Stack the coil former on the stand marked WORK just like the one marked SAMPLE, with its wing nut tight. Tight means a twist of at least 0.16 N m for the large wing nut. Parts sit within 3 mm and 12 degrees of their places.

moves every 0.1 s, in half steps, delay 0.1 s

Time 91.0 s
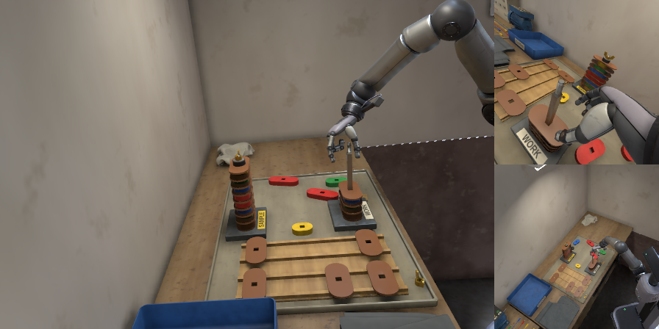C522 R560611518510589457402501479038t513505605i512574605m505536561r492534554e620530502

R480394452502448502500e510494495
R474404428500452502500e507498485
R475422418500462502500e504500478
R477444424500474500500
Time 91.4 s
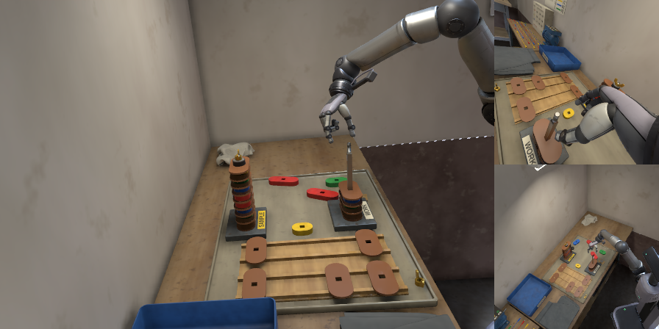C522 R557594512521590462412500453038t513505605i512574605m505536562r492534555e622528501

R487466445
hold
hold
hold
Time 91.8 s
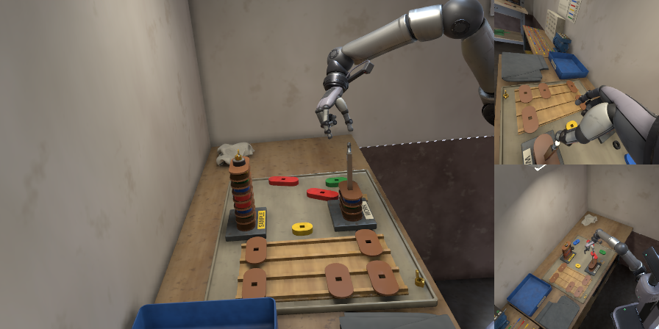C522 R554589503524590464416501446038t513505605i512574605m505536562r492534555e623528498

hold
hold
B500492494
B501479485
B501464475
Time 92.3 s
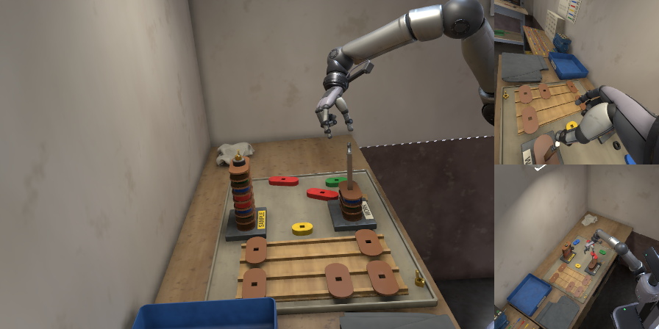C522 R554589504524590464416501446038t513505605i512574605m505536562r492534555e622528499

B501453466
B501444459
B501439455
B500437455
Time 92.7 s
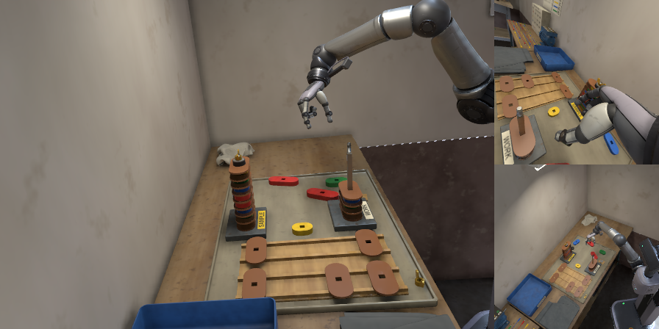C522 R543589532521590461411501454038t513505605i512574605m505536562r492534555e611528520

B500441457
B501448462
B501459470
B501472480
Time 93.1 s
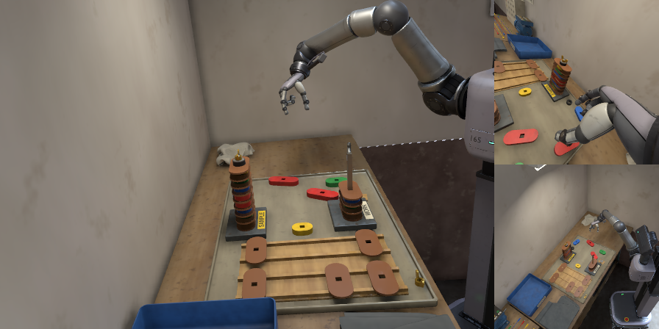C522 R533589571516590459406501466038t513505605i512574605m505536562r492534555e599528550

B500487490
hold
hold
hold
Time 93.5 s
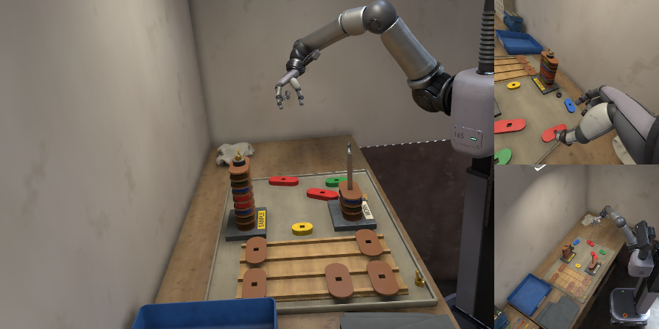C522 R532589582514590458405500469038t513505605i512574605m505536562r492534555e597528559

hold
hold
hold
hold
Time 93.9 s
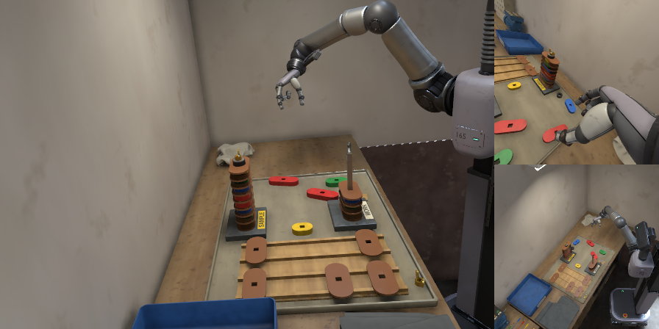C522 R532589582514590458405501469038t513505605i512574605m505536562r492534555e597528559

R497520494500490500500
R489546493500480500500
R481572492500468500500
R477584490502460502500
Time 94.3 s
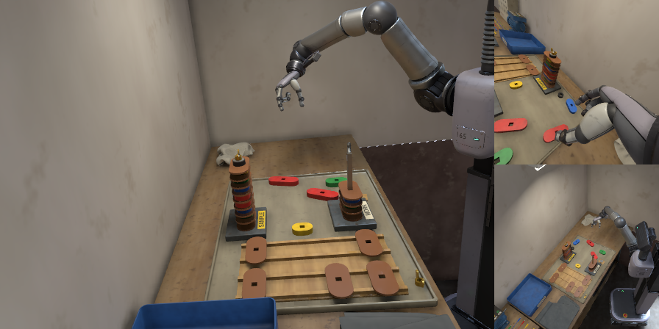C522 R532592582516590459406501465038t513505605i512574605m505536562r492534555e595529561

R479586488502454502500e445556535
R481584486502452504500e443562533
R481580486500452502500e445566531
R481580486500452502500e447570531
